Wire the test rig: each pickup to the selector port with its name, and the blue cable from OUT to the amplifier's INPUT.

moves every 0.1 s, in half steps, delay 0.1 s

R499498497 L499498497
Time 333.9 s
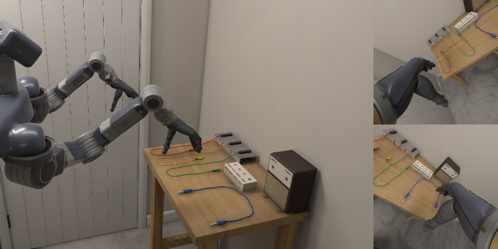C524 R503652538500600500593500538096t515488623i521606624m504606625r487607622l472604602e423651529 L440652626500600500407500462096t515512623i521394624m504394625r487393622l472396602e357650629

Rm500498500
Ri498500500m500481499r500489501l500498501
R498500496i496500500m500456485r500458494l502476507
Ri495500500m502444462r502436467l506446496
Rm502457456r503448447l507438468
Ri498500500m502481467r502476454l504461454
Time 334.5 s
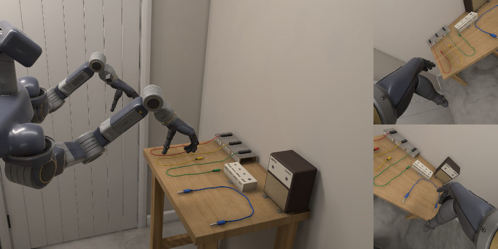C524 R503652538500600500593500538072t515488623i516604624m506545586r490540581l478542588e423652529 L440652626500600500407500462096t515512623i521394624m504394625r487393622l472396602e357650629

Rr501496475l502487462
Rm500499493l500501484
Rm500500496r500500498l501500495
Rr500500498 Lm500502500
Rl500500498 Li498500500m500519499r500511501l500502501
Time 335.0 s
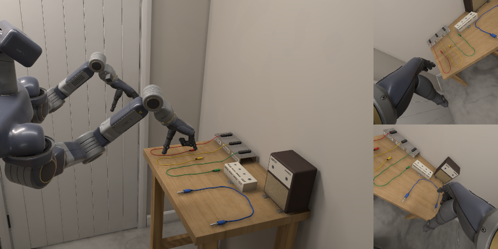C524 R503652538500600500593500538072t515488623i516605624m506544575r490540567l479539561e423652529 L440652626500600500407500462096t515512623i521394624m504394625r487393622l472396602e357650629

Li496500500m500544485r500542494l502524507
Rl500500499 Li495500500m501556462r502564467l506554496
Lm502543456r503553448l507562468
Li498500500m502519467r502525453l504539454
Lm501504486r501504475l502513464
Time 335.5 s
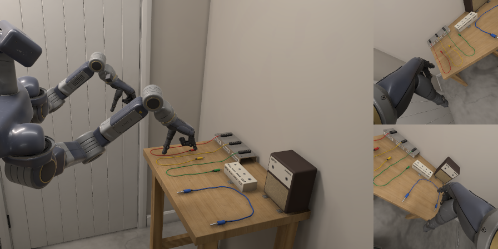C524 R503652538500600500593500538072t515488623i516605624m506544575r490540566l478539560e423652529 L440652626500600500407500462071t515512623i516396624m506456582r490460575l478462578e357650629

Lm501501494
Lm500500496r500499497
Lr500500498l501500498 B503499500
Lm500500498 B509498500
Ll500500498 B518496500
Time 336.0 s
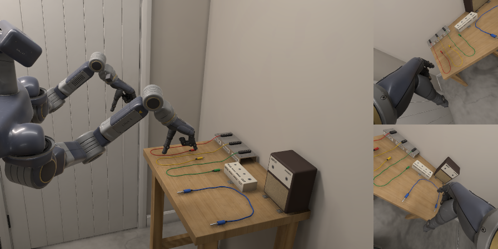C524 R505652538500600500593500538072t515488623i516605624m506544575r490540566l478539560e425652529 L442652626500600500407500462072t515512623i516395624m506456575r490460566l479461562e359650629

Ll500500498 B528494500
B536492500
B542491500
B547490500
B551489500
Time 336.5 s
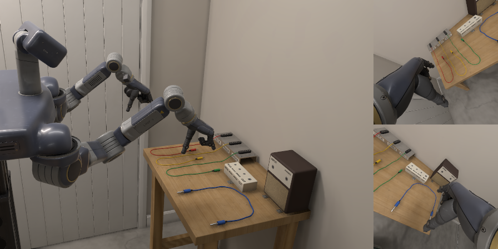C524 R526652541500600500593500538072t515488623i516605624m506544575r490540566l478539560e446652533 L463652630500600500407500462072t515512623i516395624m506456575r490460566l479461560e380650633

B554488501
B554488501
B553488500
B550489500
B546490500
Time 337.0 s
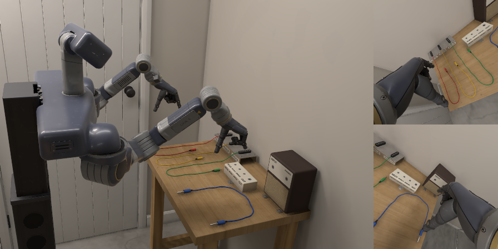C524 R558652547500600500593500538072t515488623i516605624m506544575r490540566l478539560e475652538 L495652636500600500408499462072t515512623i516395624m506456575r490460566l479461560e409650638

B541492500
B534493500
L495498497 B526494500
B517496500
B508498500
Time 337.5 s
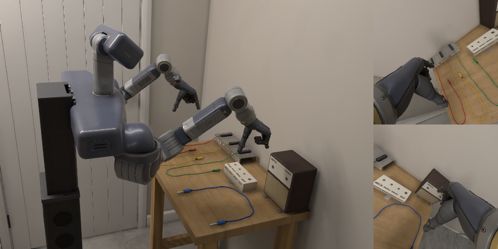C524 R573652550500600500593501538072t515488623i516605624m506544575r490540566l478539560e492652541 L510652638500600499408499462072t515512623i516395624m506456575r490460566l479461560e426650641

hold
hold
hold
hold
hold
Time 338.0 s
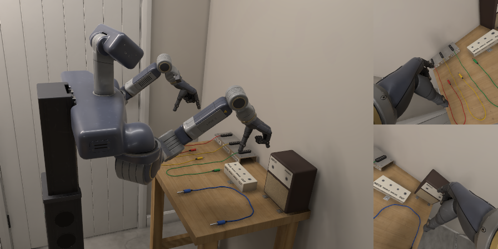C524 R572652550500600500592500538072t515488623i516605624m506544575r490540566l478539560e493652541 L509652638500600500408500462072t515512623i516395624m506456575r490460566l479461560e426650641

hold
hold
hold
R498496496 L498496496
R499486497e503486499 L499486497e503488499
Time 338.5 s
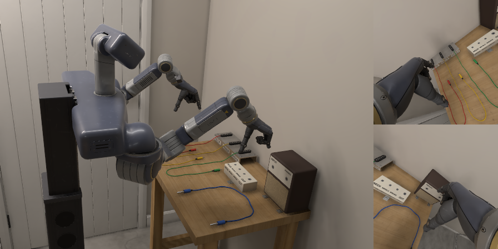C524 R572652550500600500593500538072t515488623i516605624m506544575r490540566l478539560e493651541 L509652638500600500408500462072t515512623i516395624m506456575r490460566l479461560e426650641

R499470497e501470498 L499470497e503470499
R499456497e500458500 L499456497e502458501
R498450496e504454501 L498450496e503454502
R498452496e504456501 L498450496e503456502
R499460497e503460499 L499458497e503460499
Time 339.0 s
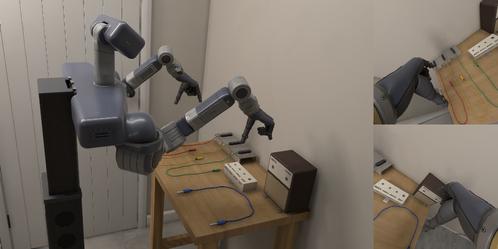C524 R573639550500600500593500538072t515488623i516605624m506544575r490540566l478539560e493641541 L510640638500600500408500462072t515512623i516395624m506456575r490460566l479461560e427639641

R499472497e497468498 L499472497e498468496
L499488497
hold
hold
hold
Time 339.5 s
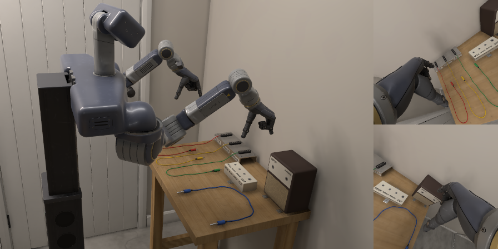C524 R573637550500600500593500538072t515488623i516605624m506544575r490540566l478539560e493637541 L510637638500600500408500462072t515512623i516395624m506456575r490460566l479461560e426635641

hold
R496500492499504502500t500505501i499496501
R492504490496510502500t500512501i499489501
R487510487492518502500i500489501
R483514482489524502500t500511499i500487496
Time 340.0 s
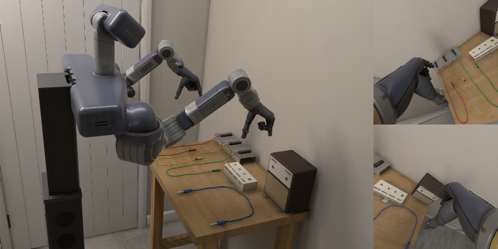C524 R571639548498600496595503531057t515498624i515595625m506544575r490540566l478539560e492638541 L510637638500600500408500462072t515512623i516395624m506456575r490460566l479461560e426635641

R479516477488528504500t500511494i500487489
R478518476487530506500t500513486i501486483
R479520474486532507500t500512484i501489486
R480520475486532507500t501510488i502490493
R480520475486532507500t501512494i501490498e486502503
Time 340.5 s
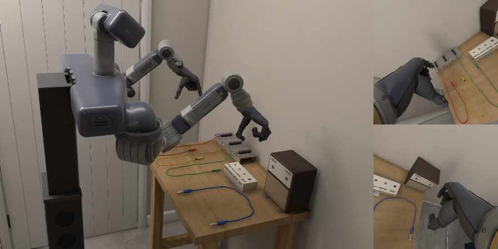C524 R566644542490598485600510501029t516516609i516575608m506544575r490540566l478539560e489643540 L510637638500600500408500462072t515512623i516395624m506456575r490460566l479461560e426635641

R479522474486532507500t501510498i500495500e476494508
R479522474485532505500t500504499i500495500e476492508
R479522474485532505500i500498500e481492507
R479522474486532507500t500499500e484490506
R479522474486532507500t501502500e487490506
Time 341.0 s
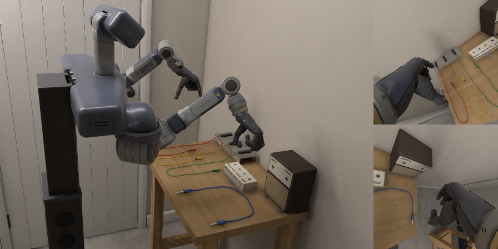C524 R559650535479595477594514469018t516523606i517568608m506544575r490540566l478539560e483641542 L510637638500600500408500462072t515512623i516395624m506456575r490460566l479461560e427635641

R480524472484532506500t500501499i500497499m500500499e489490505
R479524474484532506500t501507498i502492497m500500497r500501498l501500498e492490504
R479526474487532506500t500502499i500498499m500500499r500501500l501500500e495490504
R480532472487532506500t500501501i499502501m500500501e496492502
R480548472486532507500i499504502r500500501l500500501e496494502
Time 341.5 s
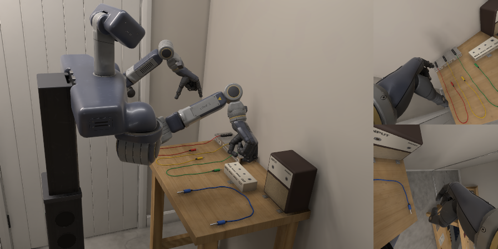C524 R554658528465590473579512440012t517527606i518565607m506544573r490541566l479539559e480639543 L510637638500600500408500462072t515512623i516395624m506456575r490460566l479461560e427635641

R480564472486530507500t500499501e493496503
R480580475487530506500i500501500e493494503
R480590475487530506500e501504498
R480598475487530506500e514526490
R482600473487530506500e522528488 L498498496
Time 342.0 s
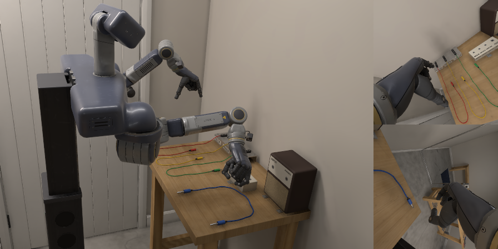C524 R548680522452583473557507418014t517526607i517568608m506544574r490540566l479539560e480641542 L510637638500600500408500462072t515512623i516395624m506456575r490460566l479461560e427635641

R482596473487528506500e525518490
R484590477488526504500e526522486
R488578482492520502500e527526484
R492564487496512502500
R494542494499506502500
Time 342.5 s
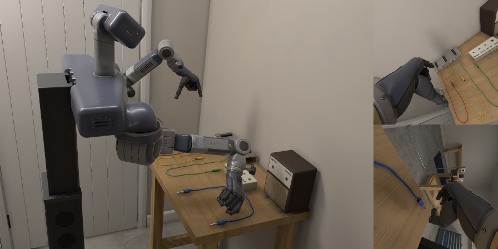C524 R544705517443579476538500408014t517526607i517568608m506544574r490540566l479539560e486647538 L510637638500600500408500462072t515512623i516395624m506456575r490460566l479461560e426635641

R498522496
R498508496
hold
hold
hold
hold
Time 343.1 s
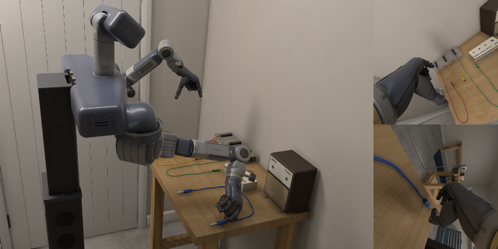C524 R544706517443579476538500408014t517526607i517568608m506544574r490540566l479539560e487649538 L510637638500600500408500462072t515512623i516395624m506456575r490460566l479461560e426635641

hold
R499498497
hold
R498498496
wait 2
R501508498
R502520497
R502530497
R504534498
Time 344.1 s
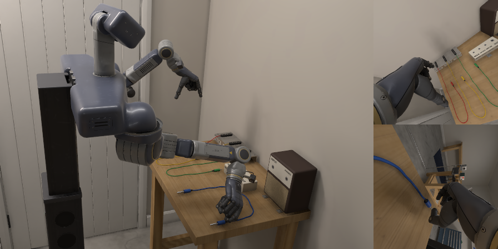C524 R544709517443579476538500408014t517526607i517568608m506544574r490540566l479539560e488650537 L510637638500600500408500462072t515512623i516395624m506456575r490460566l479461560e427635641

R501528498
R499520497
R499514497
R499508497
R498504499
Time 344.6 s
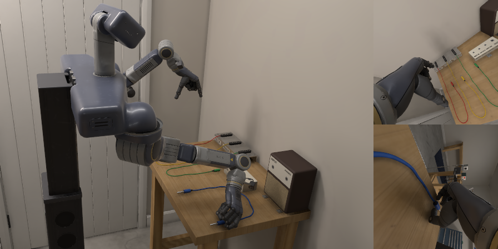C524 R544715517443579476538500408014t517526606i517568607m506544574r490540566l479539560e490652535 L510637638500600500408500462072t515512623i516395624m506456575r490460566l479461560e426635641

hold
hold
Rt501504500i500496500
Rt501505500
Ri501495500
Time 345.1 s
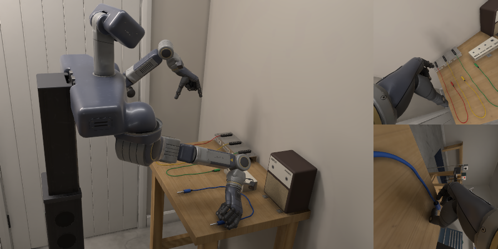C524 R544716517443579476538500407011t517529606i517567607m506544574r490540566l479539560e490652535 L509637638500600500408500462072t515512623i516395624m506456575r490460566l479461560e427635641

Ri501495500
hold
Ri500496500
Rt500501501i500496501
Rt500502501i500496501
Rt501503500i501496500
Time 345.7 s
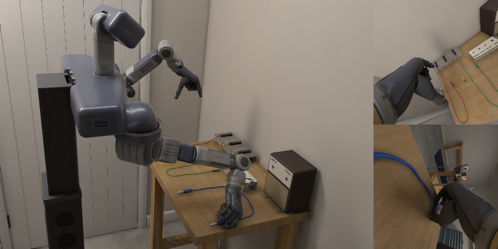C524 R545715517443579476538499407005t517532607i518562608m506544574r490540566l479539560e490652535 L510637638500600500408500462072t515512623i516395624m506456575r490460566l479461560e427635641

R497504498t501503500i501495500
Rt501499500
Rt501501499i500498499
Rt501505497i501494497m500500497r500500497l500500498
Rt502510495i502491495l501500497
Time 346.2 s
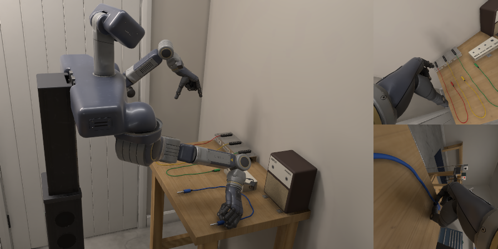C524 R545715517443579476538500407004t517533606i518560607m506544574r490540566l479539560e490652535 L509637638500600500408500462072t515512623i516395624m506456575r490460566l479461560e427635641

Rt502510495i502490495m500500497r500500497
Rt502511495m500500497r500500497l501501497
Rt501510495m500500497r500500497
Rm500500497l500500498
Ri502489495m500500497r500500497l500500498
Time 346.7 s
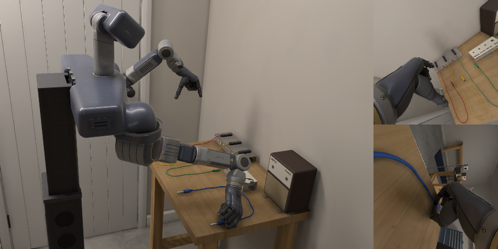C524 R545716517443579476538500407002t517534605i519560607m506544569r490540561l479540555e490652535 L509637638500600500408500462072t515512623i516395624m506456575r490460566l479461560e427635641

R497502498t501513494i502487494m500500497l500500498
R497496498500498500500t503520489i504481489m500500497r500501497l500501498
R497488498500496500500t503522487i504479487m500500497l500501498
R498476499500488500500e482490510
R497464501500480500500t502518490i504483490m500501498r500501498l500501498
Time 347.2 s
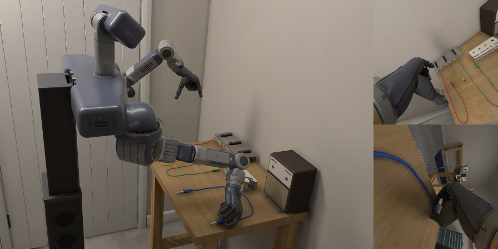C524 R545713517444579474542500409002t517534606i518559608m506544564r490541557l479541552e487651536 L510637638500600500408500462072t515512623i516395624m506456575r490460566l479461560e427635641

R496458502500470500500t501513493i502487493m500501498
R497458501500464500500t501511494i502489494
R497462501500462500500m500501499r499501499l500501499
R499466502500462500500r499502499
R501468503500462500500e452500500
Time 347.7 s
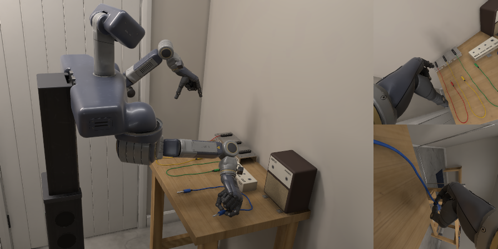C524 R545702517456579458569500428003t517534606i518559608m506545562r490542555l478542550e473652537 L509637638500600500408500462072t515512623i516395624m506456575r490460566l479461560e427635641

R502470504500462500500e453498498
R502472504500462500500
R502474504500462500500
R503476507500462500500
R504478508500462500500
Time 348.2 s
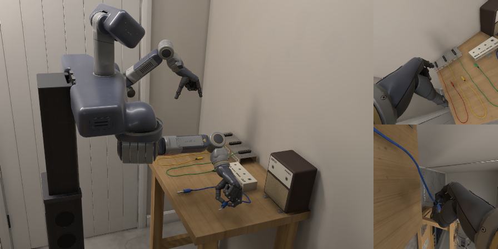C524 R546695519474579444590500457003t517534606i518559608m506546562r490543555l478542550e461653535 L510637638500600500408500462072t515512623i516395624m506456575r490460566l479461560e427635641

R506478509500462500500e465502491
R508478510500462500500e467498492
R508478510500462500500
R508480510500462500500
R509482511500462500500
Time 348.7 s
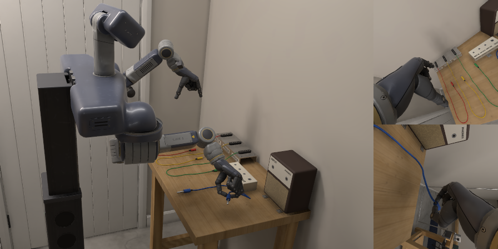C524 R549689522495579438600501493003t517534606i518559608m506546562r490543555l478542550e451654532 L510637638500600500408500462072t515512623i516395624m506456575r490460566l479461560e427635641

R510482514501462498500
R512484515501462498500e480496494
R512486515500462500500
R513488516500462500500
R514488519500462500500
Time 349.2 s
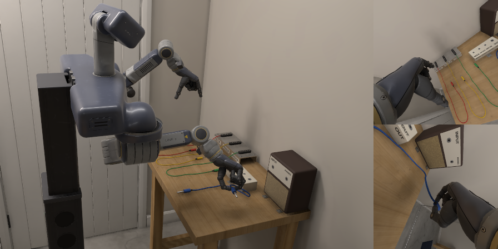C524 R554685527518579441596500529003t517534606i518559608m506546562r490543555l478542550e446654530 L510637638500600500408500462072t515512623i516395624m506456575r490460566l479461560e427635641

R515490522502462501500
R516490523502462501500
R518490527500462500500e503486509
R520490528500462500500t501512494i503488493m500500501r500500501l500499501
R519492529500462500500t501511494i502489493
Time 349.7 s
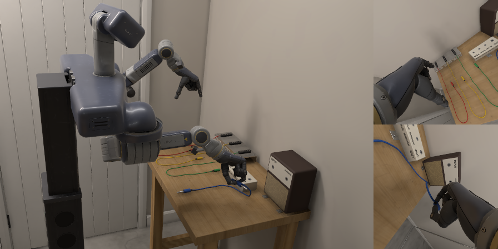C524 R560683535537579451579501561003t517534606i519559608m506546562r490543555l478542550e446651532 L510637638500600500408500462072t515512623i516395624m506456575r490460566l479461560e427635641

R519492529501462498500t501512494i502488493
R521494526501460498500t502514493i501486491
R521496526500460500500t502512494i503488493r500500499
R521498526502462501500t502514492i502486491
R521500526502462501500t502516491i501484489e544514505
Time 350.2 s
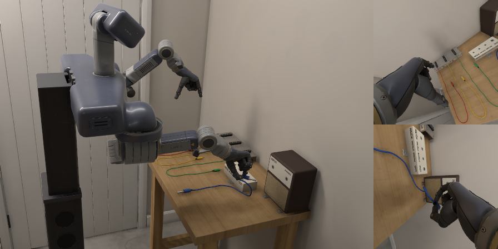C524 R567681545553579469549501587003t517535606i521559608m506546563r490543556l478541551e454655532 L510637638500600500408500462072t515512623i516395624m506456575r490460566l479461560e427635641

R523500527500462500500t503518489i501482487e549512506
R525500528500460500500t504521487i503480485e553512504
R524500525502460501500t504523485i505478484e555510503
R525498521502462501500e558506502
R524498518500462500500e560502504
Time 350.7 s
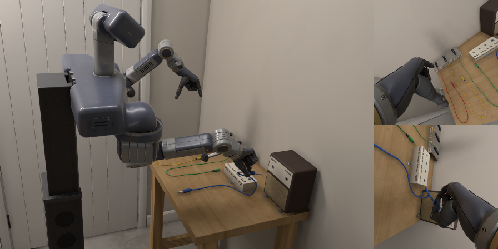C524 R574681553560579490514501599003t518534607i518559608m506546563r490543555l478541551e468658533 L510637638500600500408500462072t515512623i516395624m506456575r490460566l479461560e427635641

R522500517501462498500e560498504
R522498514503462499500
R523498513502462501500
R522500510502462501500
R519500508502462501500
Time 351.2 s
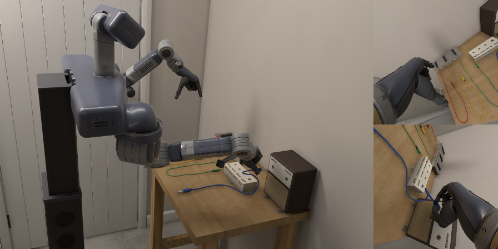C524 R580682558560579511481500598003t518534607i518559608m506546563r490543555l478541551e485657533 L510637638500600500408500462072t515512623i516395624m506456575r490460566l479461560e427635641

R517498507500468500500e555484496
R516498505500476500500e544482498
R512498503500486500500t502520488i504481487m500500499l501501500
R509498501502492501500t502516491i503485490m500500498r500501499l500501499
Rt501511494i502489493
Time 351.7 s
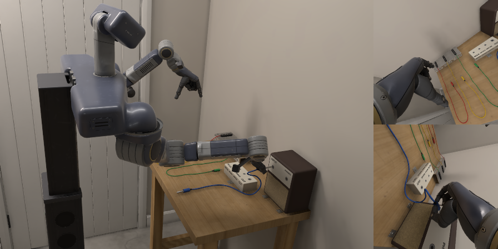C524 R585681560556580523462500592003t517534607i519559608m506546562r490544555l478542550e496654532 L510637638500600500408500462072t515512623i516395624m506456575r490460566l479461560e426635641

R501500496500500500500
R499500497m500500501l501500500
hold
hold
R499500497498498503500r500499501
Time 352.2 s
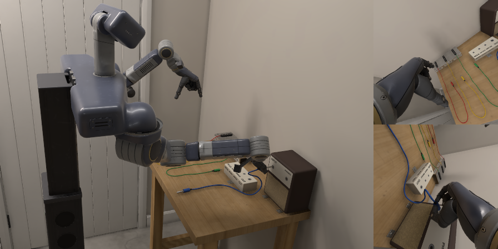C524 R585682560556580523462500592003t517534607i518559608m506546562r490544555l478542550e496654532 L510637638500600500408500462072t515512623i516395624m506456575r490460566l479461560e426635641

R502500497497494508500
R507500497
R510498499499498502500
R509498501
R509498501
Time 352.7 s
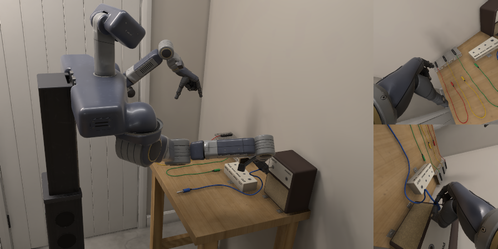C524 R587682561552582523459501591003t517534607i518559608m506546562r490543556l478542550e500652531 L510637638500600500408500462072t515512623i516395624m506456575r490460566l479461560e426635641

R509498501
R509496501
R509498501
R510498499
R509498501t501514493i503487492l500499501
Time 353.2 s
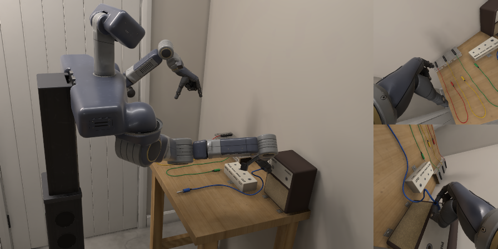C524 R589682562552582523459501591003t518534606i518559608m506546562r490543556l478542550e503651531 L509637638500600500408500462072t515512623i516395624m506456575r490460566l479461560e426635641

R509498501t501516492i503485491
Rt501518490i503483489
Rt501520488i502481487
Rt502522487i503479485
Rt502523486i504478484
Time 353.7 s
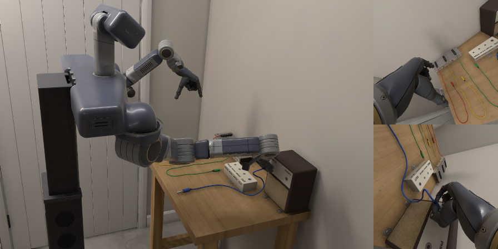C524 R590682562552582523459501591003t518534606i519559608m506546562r490543556l478541551e503651531 L510637638500600500408500462072t515512623i516395624m506456575r490460566l479461560e427635641

Rt501518490i502483489
Rt500506497i501493497
Rt500499500i501500500
R499498497t500497500i500502500
Rt500496501i500504500
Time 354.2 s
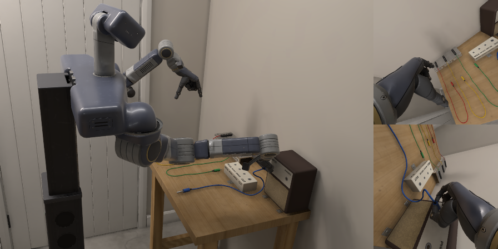C524 R590681562552582523459501591005t518533607i519560608m506546562r490543556l478541551e503651531 L510637638500600500408500462072t515512623i516395624m506456575r490460566l479461560e426635641

Rt500496500i500504500
hold
Ri499502500m500499505r500498504l501499504
Rm500499506r500499504l500499503
R495500497501500498500m500498508r500498507l501498506
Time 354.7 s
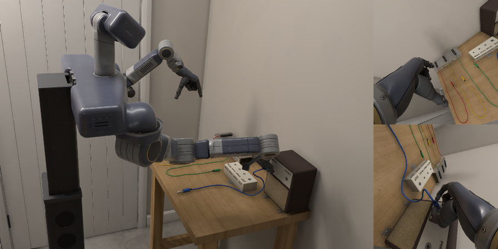C524 R590682562552582523459501591010t518529607i519564608m506545566r490541559l478540554e503651531 L510637638500600500408500462072t515512623i516395624m506456575r490460566l479461560e426635641

R493500496504500493500i499501500m500499507l500500503
R492500494508500484500t499500500r500500504l500500503
R491500496511500476500m500500503r500500502l500500502e463524502
R489500495511500472500m500500502r500500502e457526500
R490500493513502470500
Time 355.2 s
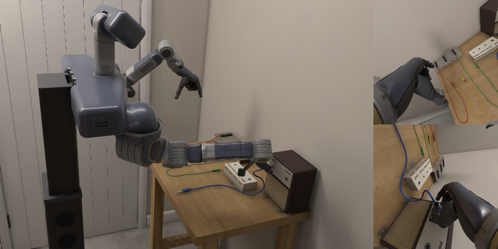C524 R589681562565570529459500591010t517529607i518565608m506543573r490541564l478540558e495656531 L510637638500600500408500462072t515512623i516395624m506456575r490460566l479461560e426635641

R490500493513502470500r500500502l501500501
R492500494513502470500
R493500496513500470500
R493502496514500471500e465528484
R493500496514502471500
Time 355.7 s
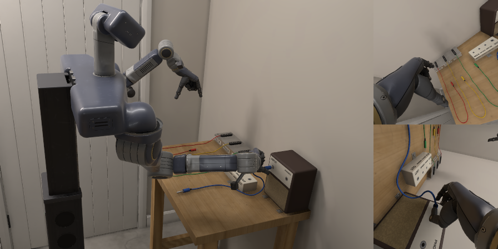C524 R587681561583542536461500592010t517529607i518565608m506543574r490541566l479540559e484666527 L510637638500600500408500462072t515512623i516395624m506456575r490460566l479461560e426635641

R495500497513502470500e469536467
R498500496513502470500e475546455
R498500496511500472500e480546451
R497500498510500478500
R498500496508500484500e491522470
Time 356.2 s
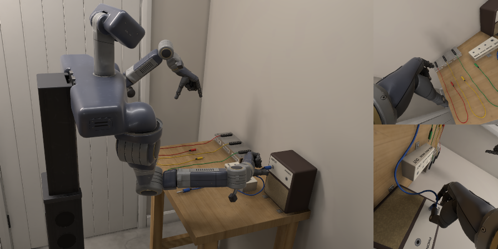C524 R587680561591517538462500592010t517529607i518565608m506543574r490541566l479540559e477676517 L510637638500600500408500462072t515512623i516395624m506456575r490460566l479461560e427635641

R498500499506500492500
R498500499502500497500
hold
hold
R499498497t500505500i500495500
R499496497e503506492
